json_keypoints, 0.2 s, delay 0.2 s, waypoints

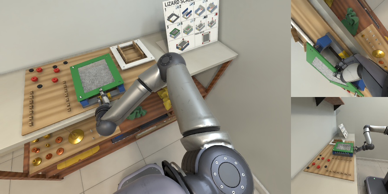R 519 -8 956, 95 -6 30, 30 -2 -95, 0, tips 12 34 104, 20 45 104, 6 46 105, -9 36 47. Base. Head -27 56. Camera 115 -33 1415, 51 -25 -83, -45 -89 0
{"arm": {"points": [405.1, -0.5, 919.5, 516.2, -7.4, 965.5, 522.2, -7.8, 946.4], "thumb": [11.6, 33.9, 103.8], "index": [19.9, 45.1, 104.3], "middle": [5.8, 46.4, 104.8], "ring": [-9.0, 35.7, 47.3]}, "base": [0.0, 0.0, 0.000], "head": [-0.464, 0.970]}

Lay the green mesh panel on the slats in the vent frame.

{"arm": {"points": [405.7, 0.9, 917.3, 516.7, -6.1, 963.5, 522.8, -6.5, 944.5], "thumb": [11.9, 55.0, 93.2], "index": [18.1, 40.2, 102.8], "middle": [5.0, 39.0, 101.7]}, "base": [0.1, 0.1, 0.000]}
